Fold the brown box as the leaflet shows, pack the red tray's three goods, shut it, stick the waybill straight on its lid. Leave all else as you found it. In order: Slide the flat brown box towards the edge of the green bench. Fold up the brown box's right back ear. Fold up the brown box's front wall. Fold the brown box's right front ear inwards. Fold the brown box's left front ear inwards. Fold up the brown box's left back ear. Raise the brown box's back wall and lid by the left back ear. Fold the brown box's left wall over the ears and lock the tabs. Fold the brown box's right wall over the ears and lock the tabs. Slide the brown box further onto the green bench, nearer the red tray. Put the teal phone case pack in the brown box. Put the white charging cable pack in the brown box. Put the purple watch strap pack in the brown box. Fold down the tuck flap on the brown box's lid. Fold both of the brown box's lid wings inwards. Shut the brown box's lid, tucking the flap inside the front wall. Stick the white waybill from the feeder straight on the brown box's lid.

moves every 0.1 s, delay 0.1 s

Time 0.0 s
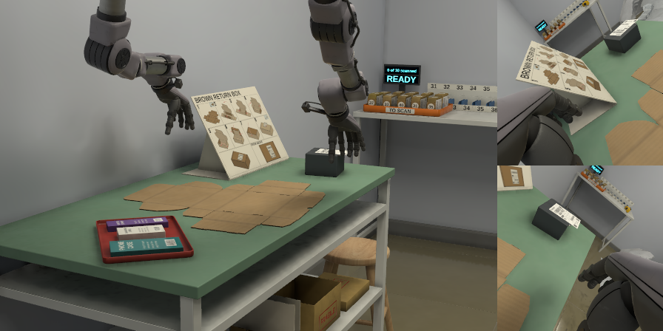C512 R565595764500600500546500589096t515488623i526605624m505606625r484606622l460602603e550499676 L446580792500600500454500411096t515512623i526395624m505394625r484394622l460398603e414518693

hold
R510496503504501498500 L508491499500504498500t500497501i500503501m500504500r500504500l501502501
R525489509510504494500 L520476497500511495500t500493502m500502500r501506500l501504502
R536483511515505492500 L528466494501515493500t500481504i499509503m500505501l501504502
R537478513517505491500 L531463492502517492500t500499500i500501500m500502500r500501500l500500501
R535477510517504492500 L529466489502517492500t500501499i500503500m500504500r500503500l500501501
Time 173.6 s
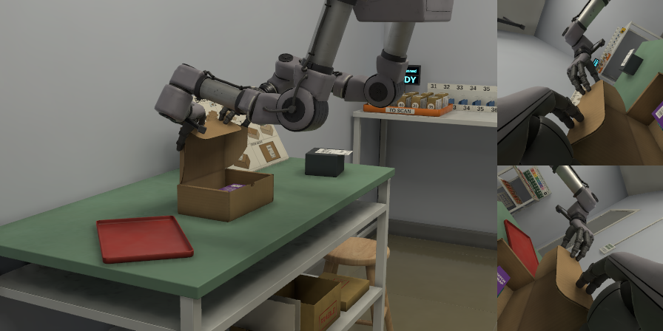C512 R488573765436576488454451426080t515499625i525593626m505594625r489540566l473538559e596546747 L462573718477577560462549422080t515501624i525406626m505406625r489460566l473462559e535546636

R499505483501509507500t502503500 L514505508506491505500
R497506480502506508500 L515506511507494506500
R496507480502502509500m500499500 L516506514507498506500
R497505485501501507500t502504501 L512505511505499504500t503496501
hold
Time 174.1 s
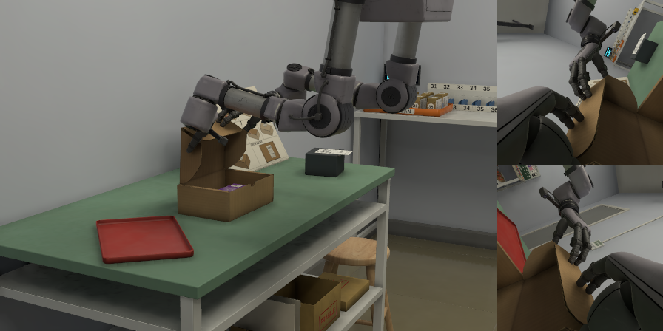C512 R486575757426567496455446429080t515499624i525594625m505594626r489540566l473538559e600548736 L468575723464567565464554424079t514500625i525406626m505406625r489460566l473462559e546548638

Rm500499500 L502501502501500500500t503497500
Lt503497500
Rt502504500i500500501 Lt501496500i500502500m500503500
Lt500494501i500504500m500504500r500500498l500500498
R500500499499500500500t502501500i500502500m500502499 L502500501t500493501i500505500m500505500r500500497
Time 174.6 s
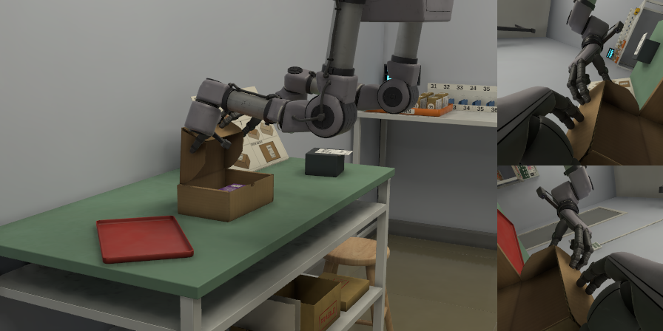C512 R486575756425566497455445430079t515500624i525594626m505594626r489540566l473538559e600548736 L468575724463566566464555425078t515500624i525407625m505407625r489460565l473462559e546548638

R499498500494501497500i500502500 L502500500l500500497
R497496501488503495500m500502500 L503500500500500501500t501496500i500502500m500503500r500500497
R497495502485504493500t502499500i500502500m500503500 L503500500499500502500t501497500m500502500r500500497l500500498
R497494502485504493500t502501501i500501500m500501501 L503500499t501498500i500501500r500499498l500499499
R497494503485504493500t502498501i500503500m500503500 L503500499499499501500t500498500m500501500
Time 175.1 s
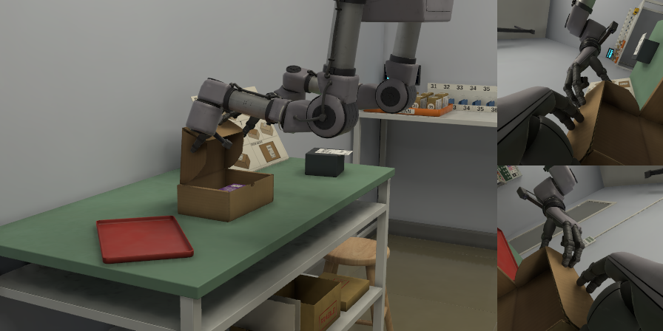C512 R485574757431571487447438443086t515496624i525597625m505597625r489540566l473538559e599548738 L469575723462565566463554425077t515500624i525408625m505409625r489459561l473462555e547548638

R497494503485504493500t502501501i500501500m500501500 L503500499t500498500r500500501l500500501
R497496503487505492500t502499501i500503500m500504500 L502500500499500501500t500498500r500501502
R495497503489506491500m500502500 Lr500501502l500500502
R494498503491507491500t501498500i500504500m500504500 L501500500500501501500t501498500i500501500r500500502
R494498503492507490500t502500500i500501500m500502500 L502500500500501501500l500500501
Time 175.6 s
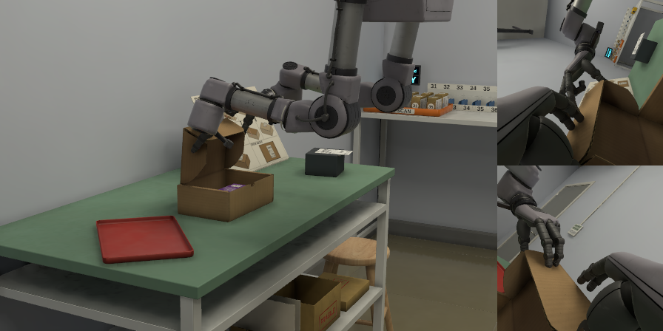C512 R484572758440577477433436462096t515490624i526602625m505601625r489540566l473538559e596547738 L470575723462565566462554425079t515502624i525407625m505409625r489460563l473462557e548548638

R494498502492506490500t502499500i500502500m500504500 Li500501501
R494499502492505489500i500502500 Lt500497501r500500501
R494502501494501487500t501501500 L501499501500501501500l500500501
R495504499496496484500t501503501 L501499500501501501500
R494505497497492482500 L501499500
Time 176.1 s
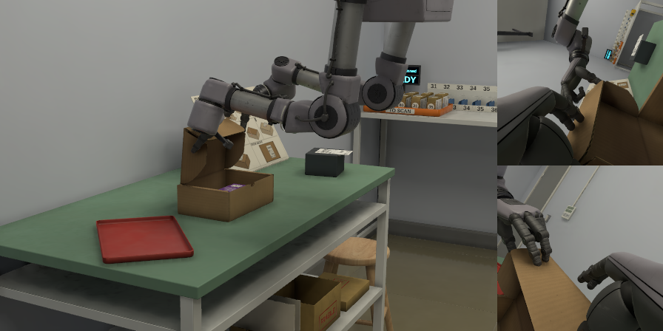C512 R481573759458586470419450471096t515487623i526603625m505605625r489540566l473538559e588546738 L470575723462564567461554426080t515503624i525407626m505409625r489459564l473462558e547548637

R496506496497491484500 L503500499502501501500i500501500m500499500
R504509493498491492500t502504501 L510504496502505502500t500497500i500501500r500500501
R514512490498490501500 L517509491501510503500t500498500i500499500m500496500
R520514488498490506500 L521512488501512504500t500499500i500497500m500495500r500500502l500501501
R519513489498491507500t501504501 L520512488501512504500t501498501i500499500
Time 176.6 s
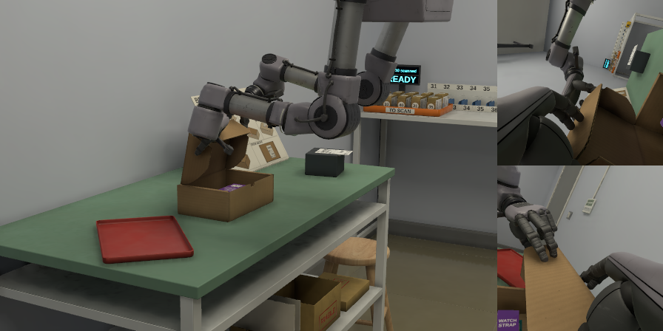C512 R486578755472588462420457458096t516489623i526603625m505605625r489540566l473538559e584544742 L476577720467561572450554432084t514504624i525404625m505406625r489460565l473462559e547548632

R516513491498492506500 L518513490500511505500t501500501i500497500m500495500
R513514493498493506500 L517514492500509506500t502498501i500499500m500498500
R512514494499493505500t501503500 L517515493500508506500t502501501i500496500m500496500
R512515495499494505500t500504500 L516515492499507506500t502499501m500498500
R510515496499494504500 L514517492499507507500t502501500i500496500m500495500
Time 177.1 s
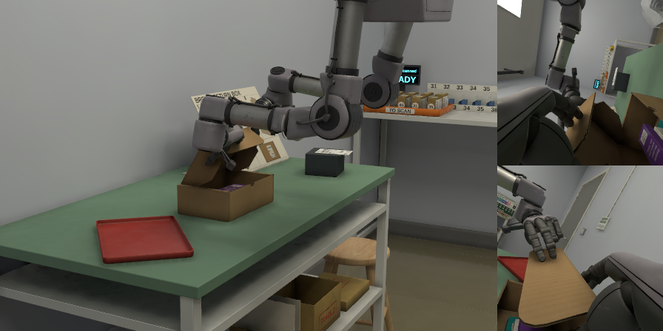C512 R493585751469584456431448449096t516491623i526603625m505605625r489540566l473538559e589545744 L485584715473558577435548441095t514509624i526398625m505400625r489459566l473463559e548548628

R510516497499493504500 L513519493499507507500t502499500m500498500
R509516497500492503500t500502501 L513520493498507507500t502501500i500497499m500496500
R509516498500493503500t500501501 L512518494498506507500i500498499m500497500
R506511498500496502500 L508513495t501500500
hold
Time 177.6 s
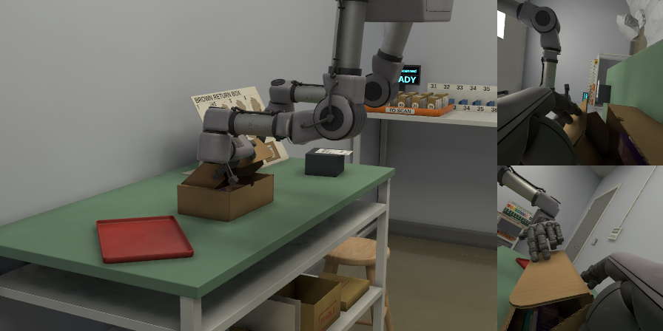C512 R497592750470582452440444442096t516492624i526603625m505605625r489540566l473538559e589545748 L491593712475557578424539448096t516512623i526394624m505396625r489459566l473463559e550548628

Rt500502500 Lt500498500i500501500
Ri500502499 Li500503501
Lt500497500i499505501
Li499507502
R499500499 Lt500497500i499508502
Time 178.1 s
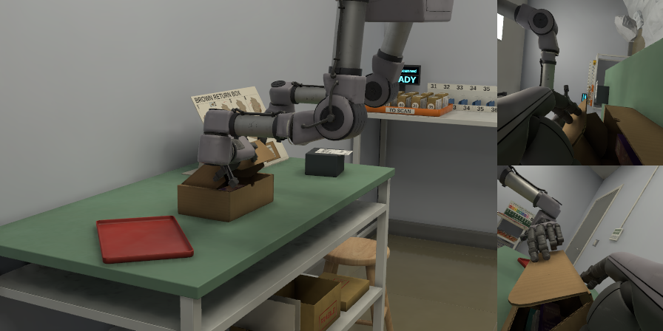C512 R497592749470582452440444442096t515492623i526603625m505605625r489540566l473538559e589545747 L491593712475557578424539447096t516511623i526396624m505395625r489459566l473463559e550548628

R499501498i500503499 L500500501t500497501i499510503
L500500501500500501500t500495501i499510503
Ri500504499 Li499510503
Li499507501
hold
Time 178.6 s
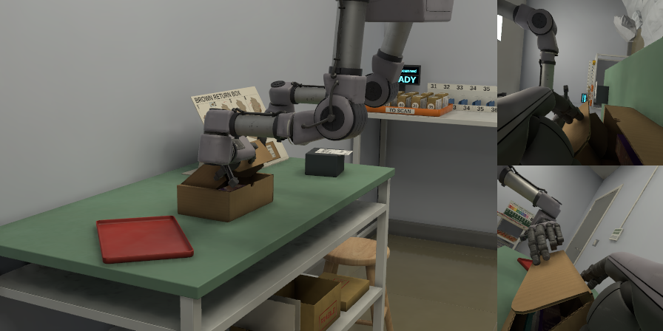C512 R497593749470582452440444442096t515493623i526606624m505605625r489540566l473538559e589545747 L491593712474557578424538447094t516509623i525404627m505395625r489459566l473463559e550548628

Ri500499500 Lt499497501i500503500
Ri500498501 Li500503501
Li500502501
Rt501501500i500498501 Li500503501
R500500500 Li500502500
Ri500498501 Li500501500
